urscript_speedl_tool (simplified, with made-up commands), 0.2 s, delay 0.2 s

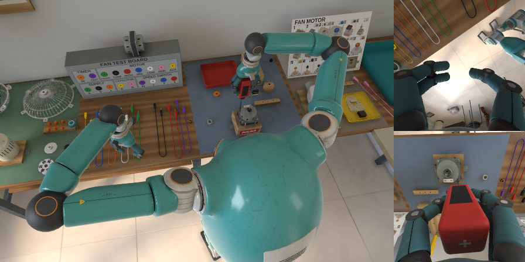R 188 827 713, -2 100 1, -98 -2 -19, 35, tips 0 -25 144, 12 27 147, -12 27 146. L -258 866 437, 1 100 -1, 90 -1 -44, 32, tips 0 25 130, 12 -24 131, -12 -24 131. Base. Camera 1068, -1 85 52, 100 1 0

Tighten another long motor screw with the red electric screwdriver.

right: speedl(in_tool([0.000, 0.000, 0.000, 0.00, 0.00, 0.00]), a=5)
right: rq_move(214)
right: set_thumb([0.000, 0.000, 0.000])
right: set_index([0.000, 0.000, 0.000])
right: set_middle([0.000, 0.000, 0.000])
left: speedl(in_tool([0.000, 0.000, 0.000, 0.00, 0.00, 0.00]), a=5)
left: rq_move(190)
left: set_thumb([0.000, 0.000, 0.000])
left: set_index([0.000, 0.000, 0.000])
left: set_middle([0.000, 0.000, 0.000])
set_base([0.000, 0.000, 0.00])
